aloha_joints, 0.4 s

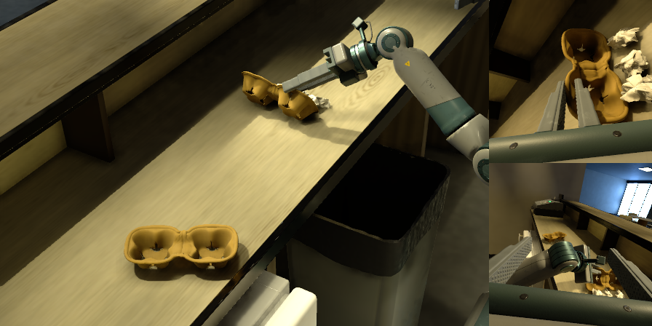R joints 12 13 -6 139 -107 71 -25, 474 -17 287, 35 93 -7, 94 -35 4, 128. L joints 17 -8 -14 107 -38 -72 161, 718 193 84, 80 36 -48, -8 -72 -69, 16. Torso joints 806. Camera -46 1496 992, 46 -66 -60, -84 -54 -5
[0.289, -0.135, -0.250, 1.863, -0.668, -1.263, 2.807, 0.12, 0.211, 0.230, -0.098, 2.432, -1.859, 1.236, -0.441, 1.00, 0.806]

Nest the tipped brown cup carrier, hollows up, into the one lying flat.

[0.316, -0.144, -0.194, 1.935, -0.618, -1.337, 2.837, 0.08, 0.210, 0.230, -0.098, 2.432, -1.860, 1.236, -0.442, 1.00, 0.806]
